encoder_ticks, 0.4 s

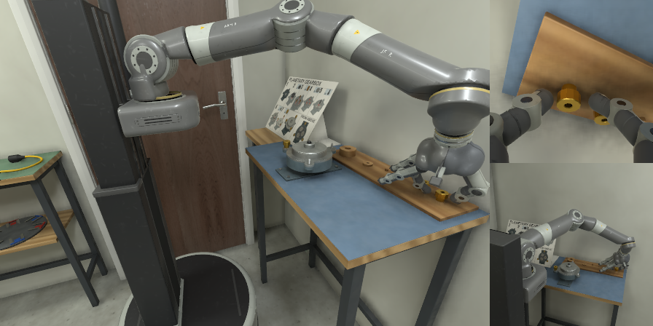R joints 11 78 -51 62 -72 -79 10, 737 -343 28, 37 21 -91, -50 87 0, 38, tips 0 -32 176, 30 125 157, 0 30 178, -30 119 162. Torso joints 863. Camera 176 -758 372, 15 90 -41, 98 -19 -7
2168,2937,1463,2755,1230,1154,2161,38,0,-32,176,30,125,157,0,30,178,-30,119,162,863

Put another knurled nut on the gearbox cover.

2168,2937,1463,2755,1229,1154,2161,21,0,-23,176,30,124,157,0,20,178,-30,125,157,863
